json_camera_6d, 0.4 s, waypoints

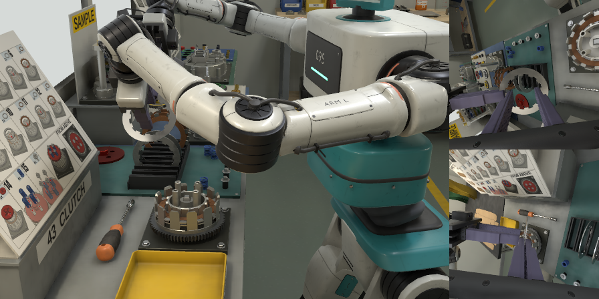R -156 -120 1143, -3 92 -39, 4 39 92, 1. L -159 -78 1098, 3 40 92, -4 92 -40, 47. Base. Camera 549, 0 -93 -37
{"right": {"position": [-0.156, -0.120, 1.143], "rotation": [-0.999, -0.016, 0.045, 0.035, 0.393, 0.919], "gripper": 0.001}, "left": {"position": [-0.159, -0.078, 1.098], "rotation": [0.999, 0.021, -0.044, -0.037, 0.917, -0.396], "gripper": 0.047}, "base": [0.000, 0.000, 0.000]}

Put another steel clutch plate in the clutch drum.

{"right": {"position": [-0.156, -0.120, 1.143], "rotation": [-0.999, -0.016, 0.045, 0.035, 0.394, 0.919], "gripper": 0.000}, "left": {"position": [-0.159, -0.073, 1.113], "rotation": [0.999, 0.023, -0.043, -0.038, 0.918, -0.395], "gripper": 0.061}, "base": [0.000, 0.000, 0.000]}
